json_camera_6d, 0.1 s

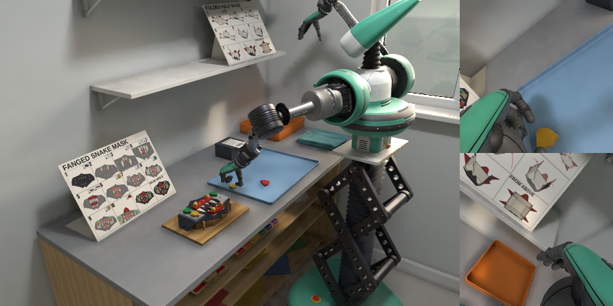R 410 -590 1979, 2 92 40, -78 -23 58, 96, tips 15 -12 123, 21 106 124, 4 106 125, -13 107 122, -28 104 102. L 8 141 1699, 2 91 41, 85 19 -48, 21, tips 17 -21 107, 17 -72 108, 6 -43 74, -10 -40 66, -22 -39 60. Base. Camera 827, -2 -92 -40
{"right": {"position": [0.410, -0.590, 1.979], "rotation": [-0.623, 0.326, -0.711, -0.782, -0.232, 0.579], "gripper": 0.096, "thumb": [0.015, -0.012, 0.123], "index": [0.021, 0.106, 0.124], "middle": [0.004, 0.106, 0.125], "ring": [-0.013, 0.107, 0.122], "little": [-0.028, 0.104, 0.102]}, "left": {"position": [0.008, 0.141, 1.699], "rotation": [0.518, -0.362, 0.775, 0.855, 0.195, -0.481], "gripper": 0.021, "thumb": [0.017, -0.021, 0.107], "index": [0.017, -0.072, 0.108], "middle": [0.006, -0.043, 0.074], "ring": [-0.010, -0.040, 0.066], "little": [-0.022, -0.039, 0.060]}, "base": [0.000, 0.000, 0.000]}

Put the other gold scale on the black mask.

{"right": {"position": [0.410, -0.590, 1.979], "rotation": [-0.623, 0.326, -0.711, -0.782, -0.232, 0.579], "gripper": 0.096, "thumb": [0.015, -0.012, 0.123], "index": [0.021, 0.106, 0.124], "middle": [0.004, 0.106, 0.125], "ring": [-0.013, 0.107, 0.122], "little": [-0.028, 0.104, 0.102]}, "left": {"position": [0.008, 0.154, 1.703], "rotation": [0.519, -0.362, 0.774, 0.854, 0.196, -0.482], "gripper": 0.022, "thumb": [0.016, -0.022, 0.107], "index": [0.017, -0.072, 0.108], "middle": [0.006, -0.043, 0.074], "ring": [-0.010, -0.040, 0.066], "little": [-0.021, -0.039, 0.060]}, "base": [0.000, 0.000, 0.000]}
